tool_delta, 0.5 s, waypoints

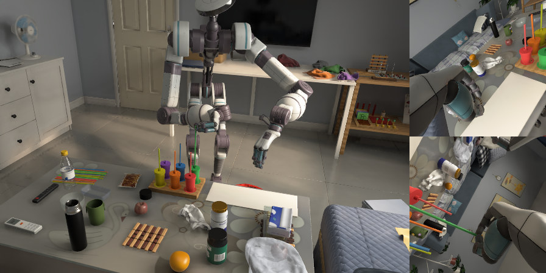R -31 623 1488, -92 3 -40, 40 -11 -91, 0, tips 24 48 133, 28 68 136, 9 55 83. L 298 747 1366, 0 100 0, 60 0 80, 21, tips 21 -37 153, 30 -79 155, 6 -79 155. Camera 967, 1 41 91, 100 -3 0

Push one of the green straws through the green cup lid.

R551494503t500502499i500498499m500500500 L500500500500500500501t500500500i500500500m500500500
